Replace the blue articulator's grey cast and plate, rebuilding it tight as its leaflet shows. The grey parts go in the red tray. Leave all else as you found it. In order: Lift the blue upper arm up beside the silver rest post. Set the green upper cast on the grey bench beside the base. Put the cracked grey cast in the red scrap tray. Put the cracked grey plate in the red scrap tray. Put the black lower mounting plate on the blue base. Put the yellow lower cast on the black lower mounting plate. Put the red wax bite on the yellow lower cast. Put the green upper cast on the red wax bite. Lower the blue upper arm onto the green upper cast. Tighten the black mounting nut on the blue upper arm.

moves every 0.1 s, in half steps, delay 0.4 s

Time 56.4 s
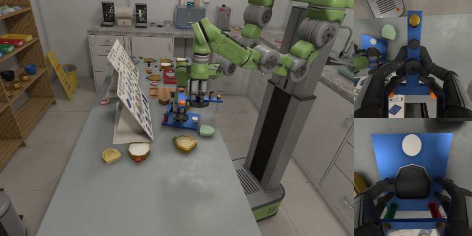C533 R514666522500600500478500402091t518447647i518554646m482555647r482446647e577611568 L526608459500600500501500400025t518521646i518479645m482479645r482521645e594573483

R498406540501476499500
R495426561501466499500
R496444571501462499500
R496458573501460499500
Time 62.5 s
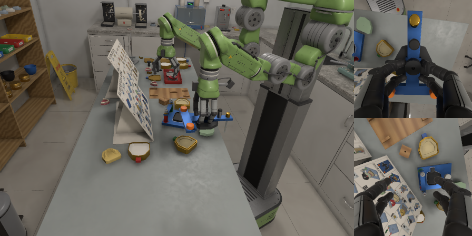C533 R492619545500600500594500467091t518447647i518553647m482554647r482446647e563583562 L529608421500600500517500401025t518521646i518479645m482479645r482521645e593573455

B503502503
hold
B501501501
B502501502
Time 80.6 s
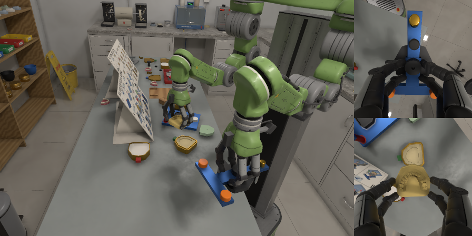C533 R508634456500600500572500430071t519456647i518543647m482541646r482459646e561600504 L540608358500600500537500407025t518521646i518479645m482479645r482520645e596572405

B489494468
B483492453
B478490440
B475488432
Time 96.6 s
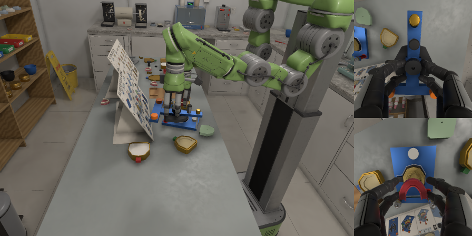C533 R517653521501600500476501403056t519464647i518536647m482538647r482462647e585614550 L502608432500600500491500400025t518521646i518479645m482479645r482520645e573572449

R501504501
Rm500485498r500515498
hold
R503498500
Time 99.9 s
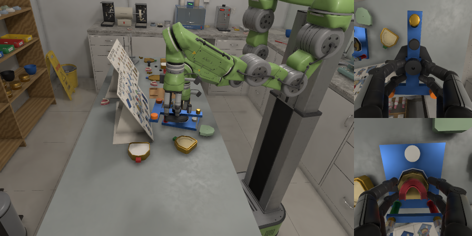C533 R518664522501600500476501403071t519456647i518543647m482537647r482462647e586621551 L502608432500600500491500400025t518521646i518479645m482479645r482520645e573572449

Rm500511500r500490500
Rm500509500r500492500
Rm500505499r500495499
Rm500503499
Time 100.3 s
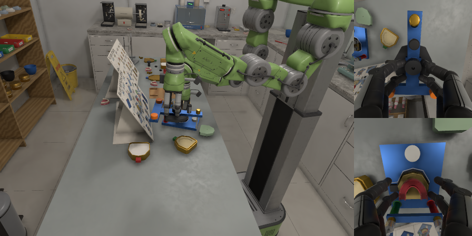C533 R518664522501600500476501403090t519447647i518553647m482544647r482455647e586621551 L502608432500600500491500400025t518521646i518479645m482479645r482520645e573572449

R504500502
hold
hold
hold
R501486501
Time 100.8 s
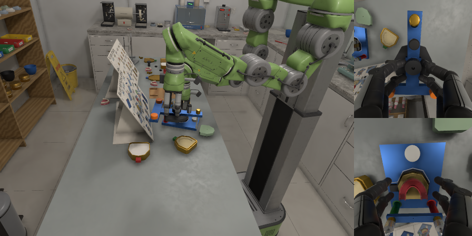C533 R518664522501600500476501403090t519447647i518553647m482553647r482447647e586621551 L502608432500600500491500400025t518521646i518479645m482479645r482520645e573572449

R501470501
R503446500
R503428497
R509414492
R519414483
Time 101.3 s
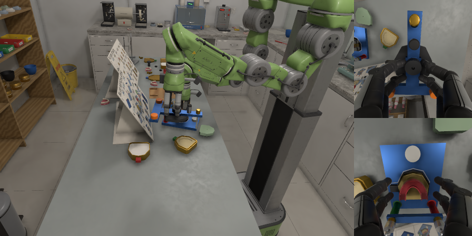C533 R518662522501600500476501403090t519447647i518553647m482554647r482447646e586620551 L502608432500600500491500400025t518521646i518479645m482479645r482520645e573572449

R542442463500500500500
R563476441
R575504428
R575518428
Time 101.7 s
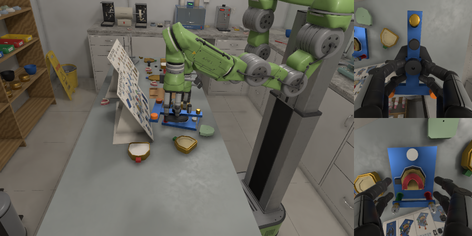C533 R519648521501600500476500403090t519447647i518553647m482554647r482447646e585610550 L502608432500600500491500400025t518521646i518479645m482479645r482520645e573572449

R573530429
R567538434
R557548447
R545554460497500500500
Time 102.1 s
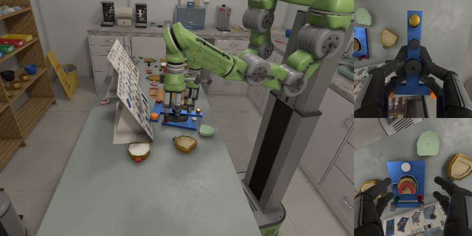C533 R531643509500600501476501403090t519447647i518553647m482554647r482447646e591609549 L503608432500600500491500400025t518521646i518479645m482479645r482520645e573572449

R525548477
R512534492
R504518499
hold
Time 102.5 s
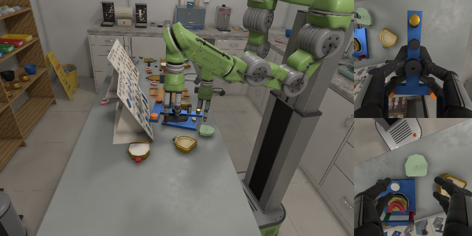C533 R543652496500600501476501403090t519447647i518553647m482554647r482447646e594617547 L502608432500600500491500400025t518521646i518479645m482479645r482520645e573572449

hold
hold
hold
R504512504
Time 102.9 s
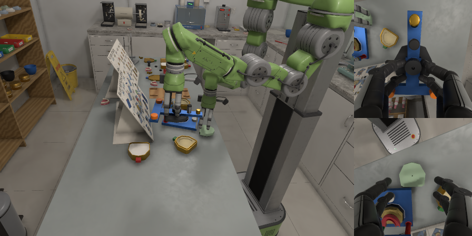C533 R546659494500600500476500403090t519447647i518553647m482554647r482447646e595621548 L502608432500600500491500400025t518521646i518479645m482479645r482520645e573572449

R505526506e505508506
R504544504e509510510
R503556503
R503552503
R501534501
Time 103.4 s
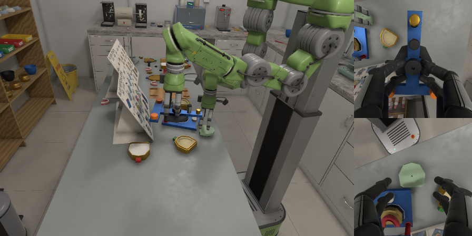C533 R546661494500600500476500403090t519447647i518553647m482554647r482447646e596622548 L502608432500600500491500400025t518521646i518479645m482479645r482520645e573572449

R503516500
hold
hold
R501498501
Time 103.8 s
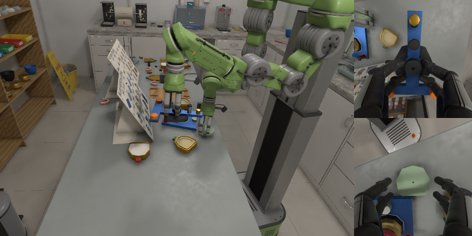C533 R546671495501600500476500403090t519447647i518553647m482554647r482447646e597625550 L502608432500600500491500400025t518521646i518479645m482479645r482520645e573572449

Rt500503500i500497500m500497500r500503500
Rt500509500i500492500m500491500r500509500
Rt500512500i500488500m500488500r500512500
Ri500488500m500488500r500512500
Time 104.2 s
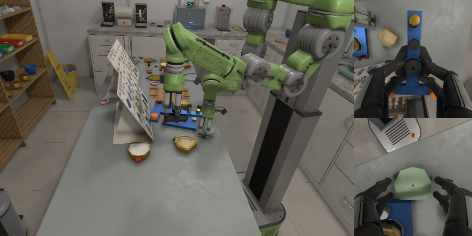C533 R546672494500600500476500403090t519447647i518553647m482554647r482447646e597625550 L502608432500600500491500400025t518521646i518479645m482479645r482520645e573572449

Ri500495500m500495500r500505500
Rt500494500i500498500m500499500r500501500
Rt500500499i500490499m500491499r500508499
Rt500507499i500482498m500483498r500517498
R503496503t500512499i500478497m500478497r500523497
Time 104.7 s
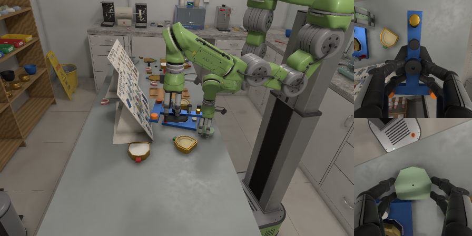C533 R546672494500600500476500403072t519456647i518545647m482543647r482458646e597625550 L502608432500600500491500400025t518521646i518479645m482479645r482520645e573572449

R501486501m500480497
R501470501
R501444501
R500420503
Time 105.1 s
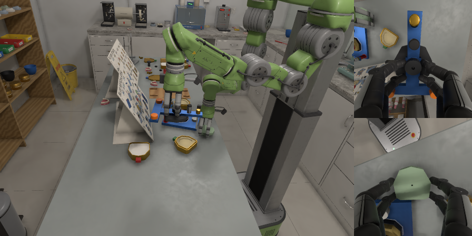C533 R546672495500600500476500403070t519455647i518541646m482540646r482457646e597625550 L502608432500600500491500400025t518521646i518479645m482479645r482520645e573572449

R488408511
R472410525
R454424544
R437440559
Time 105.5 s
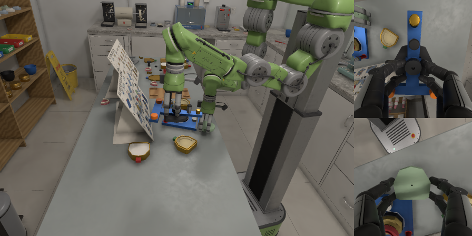C533 R546662495500600500476500403070t519455647i518541646m482540646r482457646e596622549 L502608432500600500491500400025t518521646i518479645m482479645r482520645e573572449

R425456567
R422466569
R422476572
R424486571
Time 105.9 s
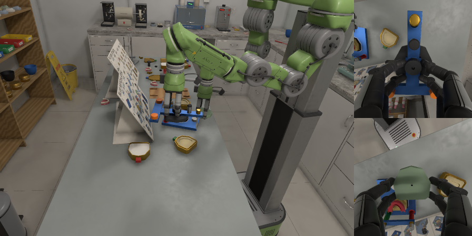C533 R535645504500600499476499403070t519455647i518541646m482540646r482457646e593611548 L502608432500600500491500400025t518521646i518479645m482479645r482520645e573572449

R433510560
R449534548
R472544528
R491540511
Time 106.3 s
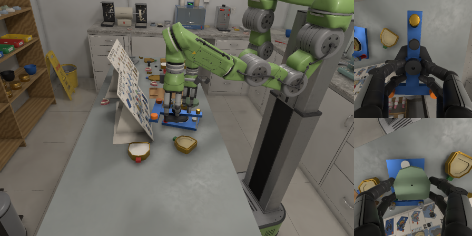C533 R519641518501600499476500403070t519455647i518541646m482540646r482457646e585606549 L502608432500600500491500400025t518521646i518479645m482479645r482520645e573573449

R501534501
R504526499
hold
R503502500
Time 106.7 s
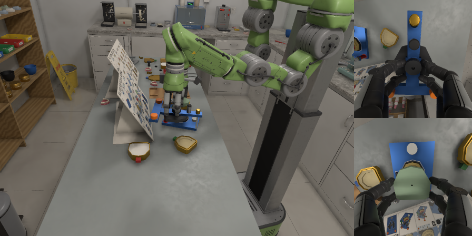C533 R513649523501600500476500403070t519455647i518541646m482540646r482457646e581611550 L502608432500600500491500400025t518521646i518479645m482479645r482520645e573573449

hold
hold
hold
R501506501
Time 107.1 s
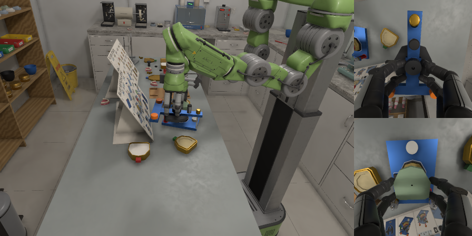C533 R513653523500600500476500403070t519455647i518541646m482540646r482457646e582614550 L502608432500600500491500400025t518521646i518479645m482479645r482520645e573572449

R500516500501500499500
R500520500
R503518500
R503514500
R503512500
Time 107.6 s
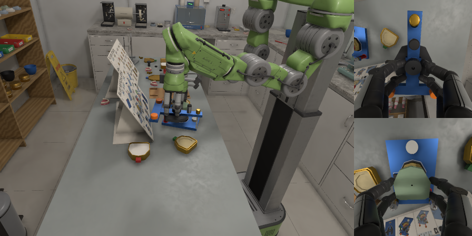C533 R513655523501600500476500403070t519455647i518541646m482540646r482457646e582615550 L502608432500600500491500400025t518521646i518479645m482479645r482520645e573572449

hold
hold
hold
hold
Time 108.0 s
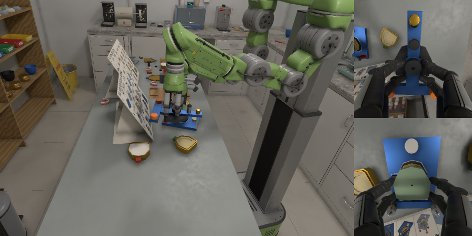C533 R513658523501600501476501403070t519455647i518541646m482540646r482457646e582616550 L502608432500600500491500400025t518521646i518479645m482479645r482520645e573572449

Rt500505500i500490499m500490499r500512499
Rt500501500i500500501m500500501r500501500
Rt500499500i500501500m500501500r500499500
Rt500498500i500501500m500501500r500499500
Rt500498500i500502500m500502500r500498500
Rt500497500i500502500m500502500r500497500
R501498501t500494500i500508500m500509500r500493500
Rt500497500r500494500
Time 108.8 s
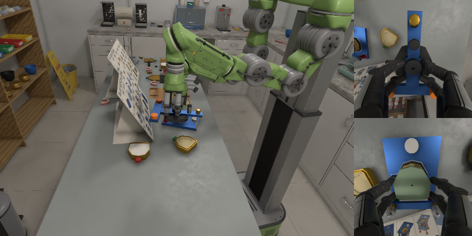C533 R513658523501600500476501403073t519454647i518543647m482542647r482456646e582616550 L502608432500600500491500400025t518521646i518479645m482479645r482520645e573572449

R503490500r500496500 L505498512
R503478500i500502500 L506500524
R501456501e495494497 L509502549500502500500e512496522
R503432503 L513506574500504500500
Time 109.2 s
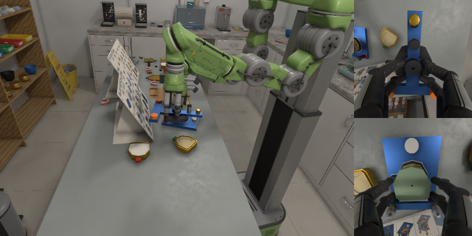C533 R513658523501600501476501403084t519449647i518549647m482549647r482450647e582616550 L502608432500600500491500400025t518521646i518479645m482479645r482520645e573572449

R501426526500504500500 L516510596500506500500
R502442562500508500500 L517512606500506500500
R502466592500514500500 L516512611500504500500
R503488605500516500500 L515512613501504499500
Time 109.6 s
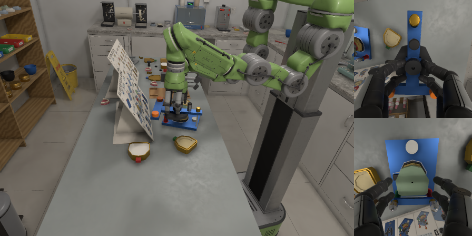C533 R513648523501600500476500403086t519449647i518551647m482551647r482449646e581614549 L504610444500600500489500401025t518521646i518479645m482479645r482520645e576573454

R501502609500516500500 L514514611501506499500
R500510608501516499500 L515516610501506499500
R501512606503516500500 L515514607500506500500
R503512605503516500500 L517512609500506500500
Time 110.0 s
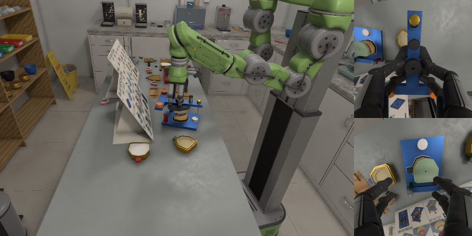C533 R513642539500600500468500405086t519449647i518551647m482551647r482449646e583607554 L506612464500600500486500401025t518521646i518479645m482479645r482520645e579577464

R503510602501514501500 L517514609503506500500
R503510596501514501500 L517516609503504500500
R503508575503512500500 L515522607501504501500
R501504550503508500500 L515526604500506500500
